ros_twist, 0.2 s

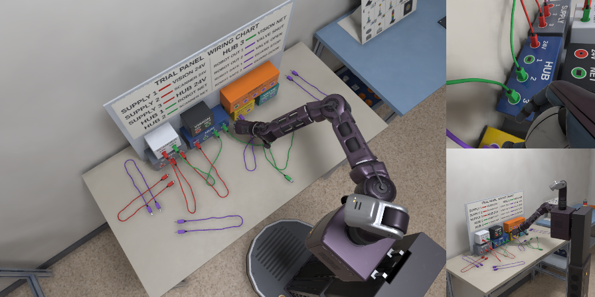R 616 -175 86, 53 -49 -69, 61 79 -9, 17, tips 13 19 104, 13 60 105, 5 37 62, -8 34 55, -18 33 50. Base. Camera 225 321 1322, 28 -27 -92, -71 -70 -1

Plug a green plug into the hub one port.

twist: {linear: {x: 0.001, y: 0.005, z: 0.000}, angular: {x: 0.00, y: 0.00, z: 0.00}}
gripper: {position: 0.016}
thumb: {thumb_x: 0.000, thumb_y: 0.000, thumb_z: 0.000}
index: {index_x: 0.000, index_y: 0.000, index_z: 0.000}
middle: {middle_x: 0.000, middle_y: 0.000, middle_z: 0.000}
ring: {ring_x: 0.000, ring_y: 0.000, ring_z: 0.000}
little: {little_x: 0.000, little_y: 0.000, little_z: 0.000}
cmd_vel: {linear: {x: 0.056, y: 0.216}, angular: {z: -0.40}}
